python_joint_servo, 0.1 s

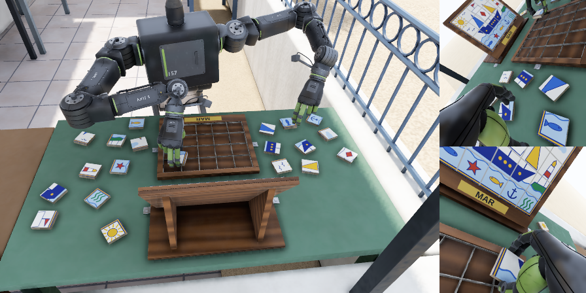R joints 87 30 -88 125 54 -111 112, 423 -144 48, 0 0 -100, 91 -41 0, 51, tips 16 12 124, 24 78 125, 6 78 125, -10 43 56, -22 42 51. L joints 60 101 -64 115 118 -54 -38, 355 343 79, -2 1 -100, -70 71 1, 79, tips 15 0 124, 24 -94 126, 6 -94 125, -10 -40 66, -22 -39 59. Torso joints 339. Base. Camera 1139 -234 793, -68 22 -70, 29 96 3
right.servo_j([1.521, 0.520, -1.540, 2.179, 0.941, -1.929, 1.947])
right.gripper.move(0.051)
right.move_thumb(0.016, 0.012, 0.124)
right.move_index(0.024, 0.078, 0.125)
right.move_middle(0.006, 0.078, 0.125)
right.move_ring(-0.010, 0.043, 0.056)
right.move_little(-0.022, 0.042, 0.051)
left.servo_j([1.043, 1.763, -1.111, 2.012, 2.058, -0.937, -0.667])
left.gripper.move(0.079)
left.move_thumb(0.015, 0.000, 0.124)
left.move_index(0.024, -0.094, 0.126)
left.move_middle(0.006, -0.094, 0.125)
left.move_ring(-0.010, -0.040, 0.066)
left.move_little(-0.022, -0.039, 0.059)
torso.move(0.339)
base.move(0.000, 0.000, 0.000)

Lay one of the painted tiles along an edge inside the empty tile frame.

right.servo_j([1.641, 0.308, -1.666, 2.141, 1.061, -1.879, 2.119])
right.gripper.move(0.036)
right.move_thumb(0.017, 0.028, 0.122)
right.move_index(0.024, 0.071, 0.125)
right.move_middle(0.006, 0.071, 0.123)
right.move_ring(-0.010, 0.042, 0.056)
right.move_little(-0.021, 0.041, 0.051)
left.servo_j([1.133, 1.836, -1.195, 2.052, 2.001, -0.895, -0.523])
